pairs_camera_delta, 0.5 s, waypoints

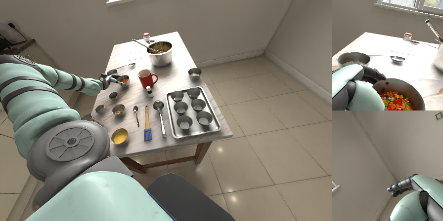R 194 -215 142, -32 -55 77, 93 -32 17, 81, tips 13 -10 103, 18 89 104, 3 90 105. L -288 -199 732, 80 -2 60, 45 67 -59, 75, tips 12 9 104, 17 -80 105, 3 -78 106. Head 38 43. Camera 1270, -14 -58 -80

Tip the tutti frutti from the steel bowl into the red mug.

R: position x=+0 y=+1 z=-1 rotation rx=+0.1 ry=+0.0 rz=+0.0 | L: position x=+26 y=-34 z=-87 rotation rx=-5.5 ry=-5.4 rz=+4.1 grip=-38 thumb thumb_x=+1 thumb_y=-24 thumb_z=+3 index index_x=+0 index_y=+21 index_z=+0 middle middle_x=+1 middle_y=+8 middle_z=-1
